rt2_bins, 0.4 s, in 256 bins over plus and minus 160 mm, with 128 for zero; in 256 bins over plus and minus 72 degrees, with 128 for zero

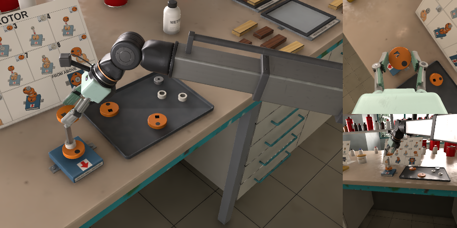R 657 -724 1071, 54 -40 -74, -59 -81 0, 57. Base. Camera 994 -50 1746, -53 -50 -69, -72 70 4

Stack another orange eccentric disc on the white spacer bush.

0 127 128 111 128 128 128 130 128 128 128
